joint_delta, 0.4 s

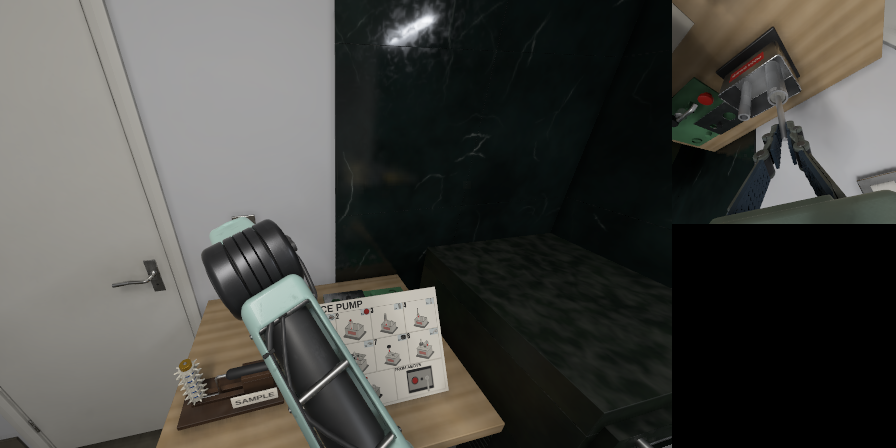R joints -35 47 -20 72 -17 39 58, 735 183 231, 54 -22 -81, 37 93 0, 11. Torso joints 445. Base. Camera 7 114 755, 88 -20 -42, -22 -98 0

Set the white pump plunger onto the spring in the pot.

R501522499506501479509489
